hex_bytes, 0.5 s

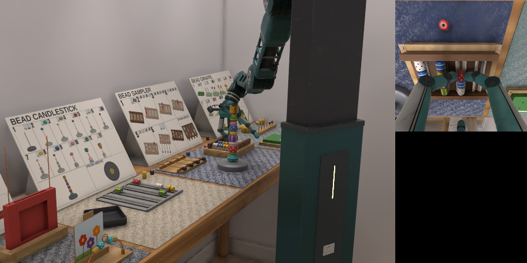R 143 507 2068, 6 100 -4, 86 -4 52, 83, tips 0 -18 152, 14 8 153, -100 58 134. Base. Camera 560, 0 23 97, 100 -1 0

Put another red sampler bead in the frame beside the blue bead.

7EF8088278008008008A4800800800800800800800800800800800800
